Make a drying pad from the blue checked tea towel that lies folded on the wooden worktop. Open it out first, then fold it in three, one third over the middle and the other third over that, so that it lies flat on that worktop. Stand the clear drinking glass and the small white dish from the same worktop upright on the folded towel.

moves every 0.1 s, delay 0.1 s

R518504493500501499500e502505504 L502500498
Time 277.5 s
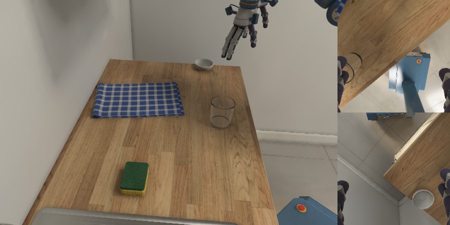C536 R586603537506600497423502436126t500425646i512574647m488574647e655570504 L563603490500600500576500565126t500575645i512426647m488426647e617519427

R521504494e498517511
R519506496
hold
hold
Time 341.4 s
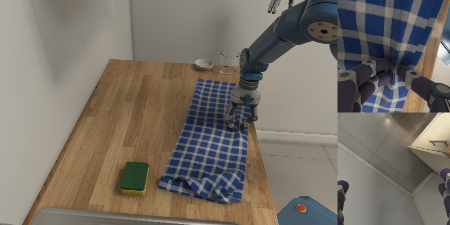C536 R631599595496600493421493439126t500425646i512574647m488574647e681569534 L561651443495599491599504488007t500512646i512486647m488490647e581537387

Lt500495500i500506500m500506500
Lt500495500i500506500m500506500
Lt500494499i500506499m500506499
Lt500497499i500502499m500504499
Lt500493497i500506498m500507497
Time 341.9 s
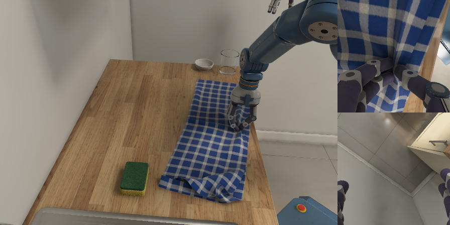C536 R631599595496600493421493439126t500425646i512574647m488574647e681569534 L561651443495599491599504488000t500509647i512491648m488494648e581537387

Lt500489495i500509496m500510495
Lt500487494i500511496m500511495
hold
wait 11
L500495494
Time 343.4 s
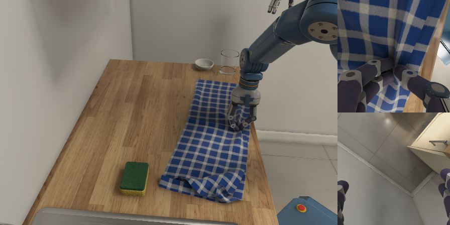C536 R631599595496600493421493439126t500425646i512574647m488574647e681569534 L561651443495599491599504488000t500509647i512492647m488494648e581537387

L498486495
L494478496
L491475497
L493480497
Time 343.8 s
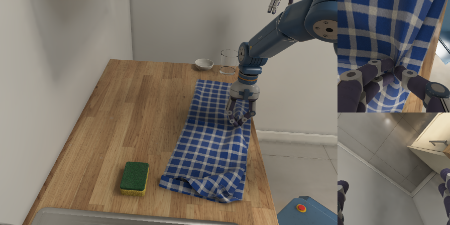C536 R631599595496600493421493439126t500425646i512574647m488574647e681569534 L559645444495599491599504488000t500509647i512492647m488494648e583536385

L497490496
hold
hold
hold
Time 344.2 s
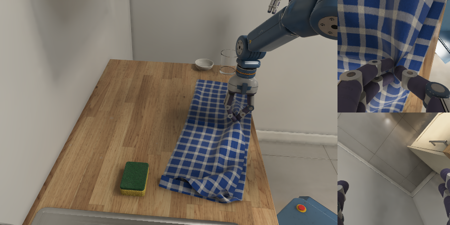C536 R631599595496600493421493439126t500425646i512574647m488574647e681569534 L557641444495599490599503488000t500509647i512492647m488494648e585534384

L494487497498499499500
L485474500497499497500
L476465505497499497500
L469464507497500498500
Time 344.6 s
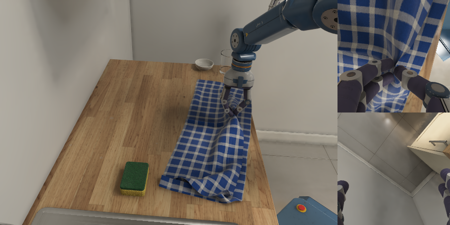C536 R631599595496600494421493439126t500425646i512574647m488574647e681569534 L553635445498599488599501488000t500509647i512492647m488494648e586532387

L462466508
L458469508
L455475508
L453480509
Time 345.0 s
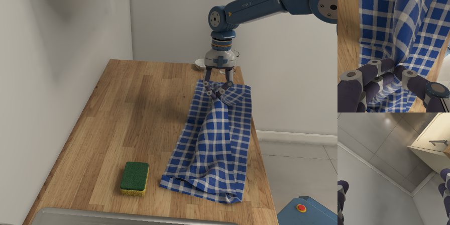C536 R631599595496600494421493439126t500425646i512574647m488574647e681569534 L536621450499599486599499488000t500509647i512492647m488494648e588530396

L452486510501499502500
L452491510503499503500
L451496509505500504500
L452502508506500506500
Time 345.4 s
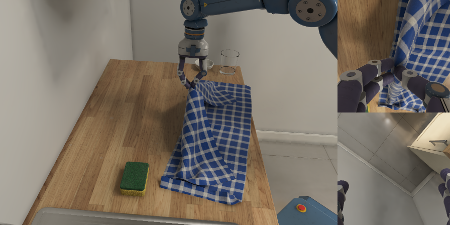C536 R631599595496600493421493439126t500425646i512574647m488574647e681569534 L515616455498599489599501489000t500509647i512492647m488494648e582536407

L453509507507500508500
L455515507509500509500
L456521507511500510500
L458527506513500511500
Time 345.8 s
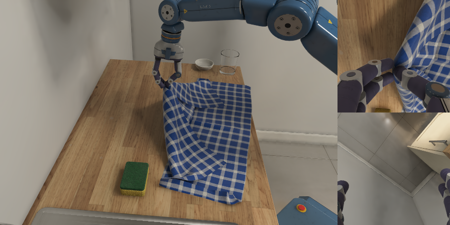C536 R631599595496600494421493439126t500425646i512574647m488574647e681569534 L495620461488599500599512488000t500509647i512492647m488494648e575547415

L464532504513500512500
L467537502513500512500
L473539501511500510500
L478541499509500509500
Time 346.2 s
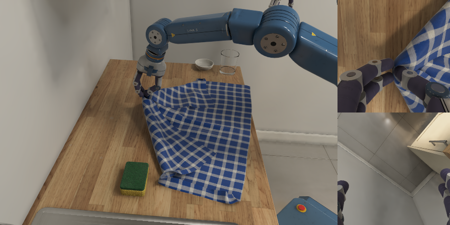C536 R631599595496600494421493439126t500425646i512574647m488574647e681569534 L478634465474595517596528490000t500509647i512492647m488494648e569559417

L487535498
L494527496
L501513496501499501500
L506504495
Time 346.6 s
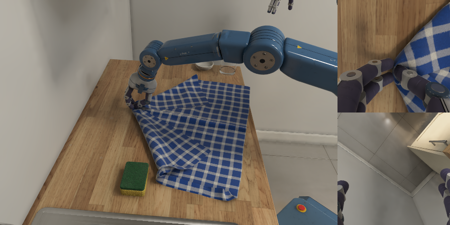C536 R631599595496600493421493439126t500425646i512574647m488574647e681569534 L470647466469592522594533492000t500509647i512492647m488494648e565572420

hold
L509498493
hold
hold
